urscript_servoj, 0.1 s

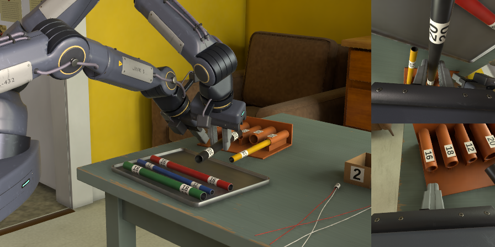R joints -54 95 9 34 -35 27 17, 464 459 799, 37 57 -73, 84 -54 1, 0. L joints 0 46 2 86 -58 67 -68, 532 303 837, -2 49 -87, -97 21 13, 19. Torso joints 455. Camera 737 -1011 1236, -20 94 -26, 98 21 0
servoj([-0.9389, 1.6565, 0.1617, 0.5930, -0.6122, 0.4773, 0.2993]) # right
rq_move(255) # right
servoj([-0.0071, 0.8090, 0.0420, 1.5051, -1.0073, 1.1653, -1.1854]) # left
rq_move(210) # left
set_torso([0.455])

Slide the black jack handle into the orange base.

servoj([-0.9368, 1.6741, 0.1670, 0.5785, -0.6093, 0.4924, 0.2898]) # right
rq_move(254) # right
servoj([0.0129, 0.8068, 0.0433, 1.5548, -1.0769, 1.0931, -1.2817]) # left
rq_move(254) # left
